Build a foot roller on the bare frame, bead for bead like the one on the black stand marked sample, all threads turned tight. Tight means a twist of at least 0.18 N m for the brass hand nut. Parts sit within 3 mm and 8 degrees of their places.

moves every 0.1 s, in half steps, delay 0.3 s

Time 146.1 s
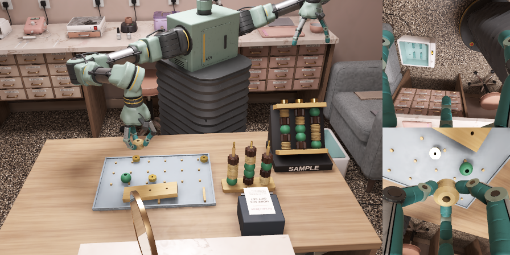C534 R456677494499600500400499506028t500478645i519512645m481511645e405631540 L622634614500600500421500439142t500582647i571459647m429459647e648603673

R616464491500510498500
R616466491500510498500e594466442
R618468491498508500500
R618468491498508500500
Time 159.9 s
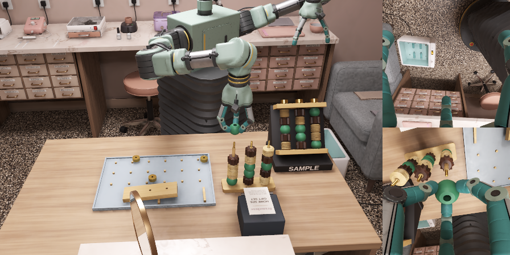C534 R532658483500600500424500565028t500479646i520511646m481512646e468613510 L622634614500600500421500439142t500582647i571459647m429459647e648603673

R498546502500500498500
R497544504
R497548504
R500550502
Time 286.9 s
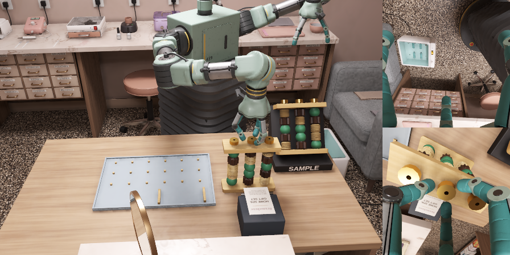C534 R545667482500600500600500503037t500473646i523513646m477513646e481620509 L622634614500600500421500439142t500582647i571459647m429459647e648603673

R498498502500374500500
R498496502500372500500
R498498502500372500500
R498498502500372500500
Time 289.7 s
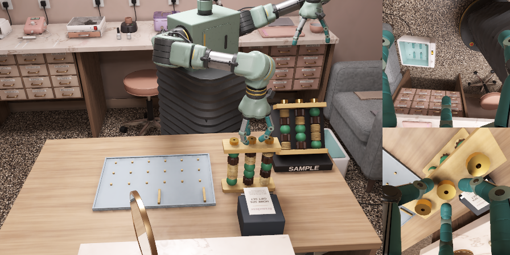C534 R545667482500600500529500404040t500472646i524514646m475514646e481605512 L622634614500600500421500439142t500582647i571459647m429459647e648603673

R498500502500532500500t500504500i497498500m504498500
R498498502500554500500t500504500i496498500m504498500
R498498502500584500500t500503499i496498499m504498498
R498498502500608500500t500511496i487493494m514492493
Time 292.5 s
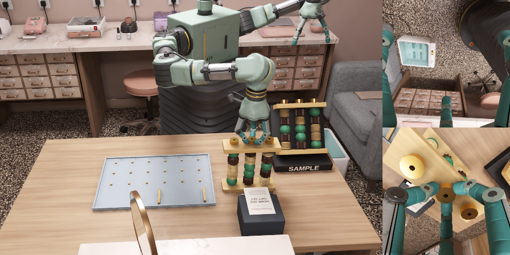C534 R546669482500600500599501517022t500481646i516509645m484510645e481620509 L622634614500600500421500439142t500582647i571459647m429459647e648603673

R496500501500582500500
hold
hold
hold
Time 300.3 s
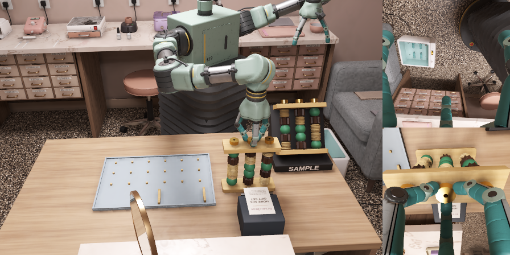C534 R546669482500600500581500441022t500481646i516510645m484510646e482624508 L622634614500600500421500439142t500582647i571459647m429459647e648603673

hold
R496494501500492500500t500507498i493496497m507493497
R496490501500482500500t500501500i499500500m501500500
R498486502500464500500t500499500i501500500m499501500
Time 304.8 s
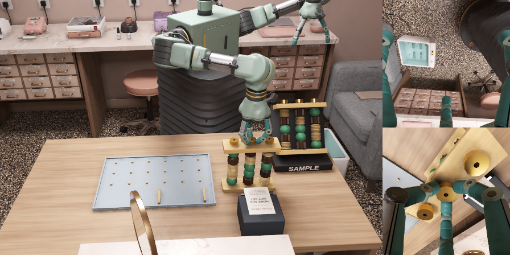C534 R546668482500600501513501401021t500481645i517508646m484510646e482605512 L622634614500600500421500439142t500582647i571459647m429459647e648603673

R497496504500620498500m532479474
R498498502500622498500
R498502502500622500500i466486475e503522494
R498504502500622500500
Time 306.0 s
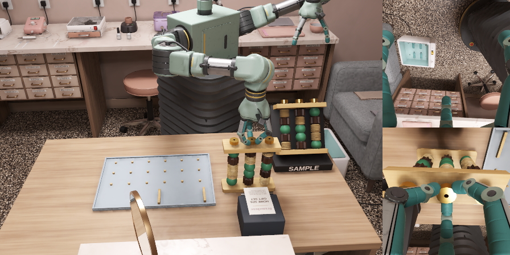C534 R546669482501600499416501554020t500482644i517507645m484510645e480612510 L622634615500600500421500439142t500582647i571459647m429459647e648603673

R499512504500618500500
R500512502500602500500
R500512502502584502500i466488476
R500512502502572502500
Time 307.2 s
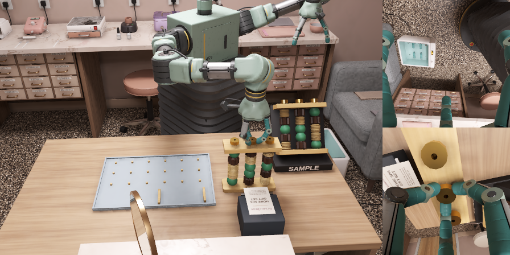C534 R546669482501600500572500570020t500482644i515508644m483509645e480618509 L622634614500600500421500439142t500582647i571459647m429459647e648603673

R498512500502564500500
R498498500500500500500i465489476m532477474
hold
Ri464491476m530475474
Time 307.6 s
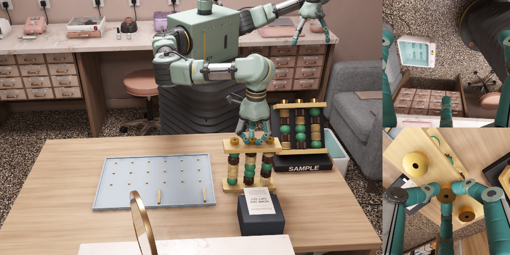C534 R546669482500600500595500532020t500483644i516507644m484510645e481619509 L622634615500600500421500439142t500582647i571459647m429459647e648603673

R498500502
hold
hold
R498504500
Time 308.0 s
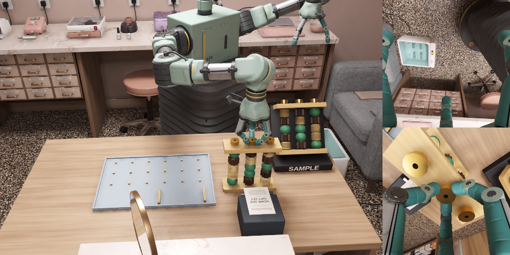C534 R546669482500600499593500537020t500482645i515508644m483509645e481619509 L622634614500600500421500439142t500582647i571459647m429459647e648603673

R498508500
R498512500500502500500i466490477m532477474
R498514500500504500500
R498514500500508500500
R498514498502516502500
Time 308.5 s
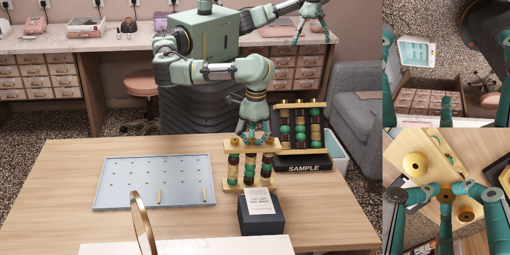C534 R546669482500600499593500537020t500482644i515508644m483509645e480619509 L622634614500600500421500439142t500582647i571459647m429459647e648603673

R498514498502522502500
R498514498502526502500
R498514500500528500500
R498514500500528500500i465492477
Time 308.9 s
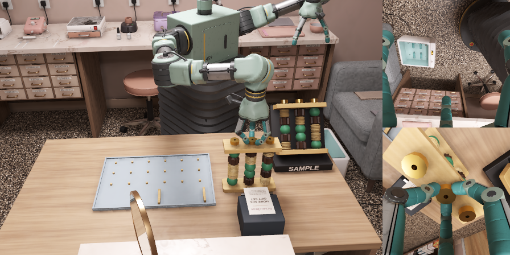C534 R546669482501600499594500533020t500483644i516508644m483510645e480620509 L622634615500600500421500439142t500582647i571459647m429459647e648603673

R496514499502522500500
hold
R498514498502506502500i465494478m530474474
hold
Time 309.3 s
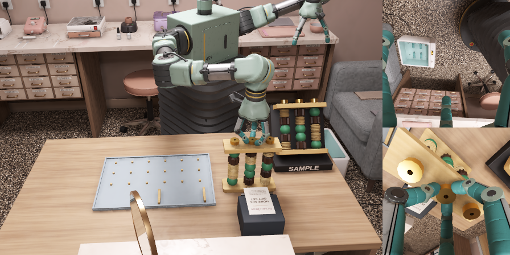C534 R546669482501600499599499517020t500483644i516507644m484511645e481620509 L622634615500600500421500439142t500582647i571459647m429459647e648603673

hold
R496502499t500517491i473496486m523481483
R496492499t500505498i491499497m507493497
R498490500t500499500i501500500m499500500
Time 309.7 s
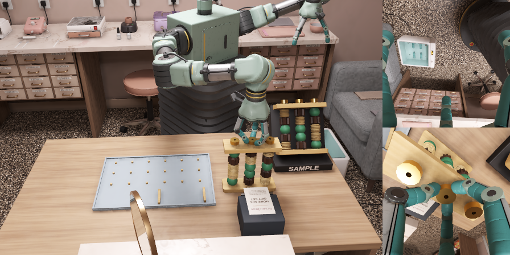C534 R546669482500600499599500512020t500483644i516507644m484511645e481621509 L622634615500600500421500439142t500582647i571459647m429459647e648603673

R498490500t500498500i501501500m499501500
R498488502t500497500i502502500m498501500
R496480503t500496500i503503500m496502500
R490458503t500494501i504505500m494502500
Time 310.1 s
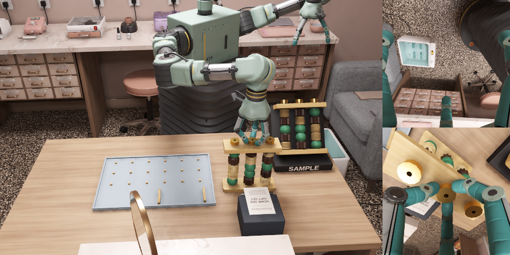C534 R546669482500600500599500512024t500480645i519507645m483512646e481620509 L622634614500600500421500439142t500582647i571459647m429459647e648603673

R480436499t500494501i504506500
R452424494i503504501m496501501
R423426490t500497501
R399438487i501501501
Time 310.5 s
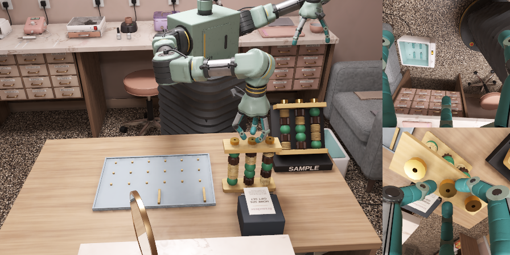C534 R545664482500600500599500511034t500475646i523511645m478514646e481618509 L622634614500600500421500439142t500582647i571459647m429459647e648603673

R389448485
R385460483500500500500
R387466483
R401474485
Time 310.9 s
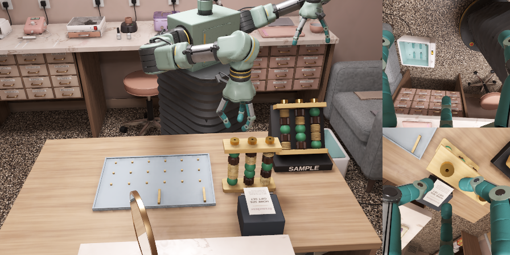C534 R530651479500600499599500511041t500471647i525514646m476515647e471609511 L622634614500600500421500439142t500582647i571459647m429459647e648603673

R419482489
R450490495
hold
hold
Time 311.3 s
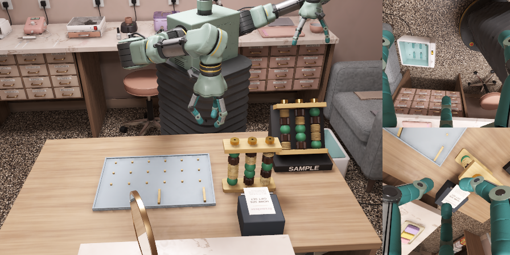C534 R510645476501600499599499511041t500471647i525514647m475515647e455606514 L622634614500600500421500439142t500582647i571459647m429459647e648603673

hold
hold
hold
hold
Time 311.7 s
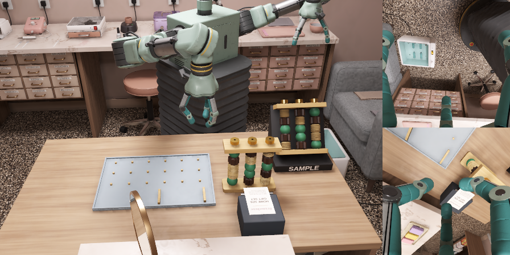C534 R506645475500600500599500511041t500471647i525514647m475515647e451606515 L622634614500600500421500439142t500582647i571459647m429459647e648603673

hold
hold
hold
hold
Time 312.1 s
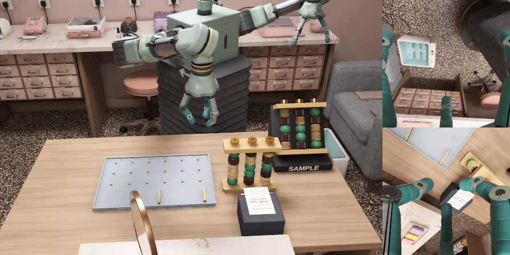C534 R506644475500600500599500511041t500471647i525514647m475515647e451606515 L622634614500600500421500439142t500582647i571459647m429459647e648603673

hold
hold
hold
hold
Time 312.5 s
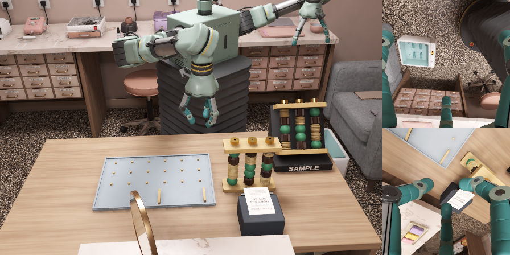C534 R506644475500600500599500511041t500471647i525514647m475515647e451606515 L622634614500600500421500439142t500582647i571459647m429459647e648603673

done
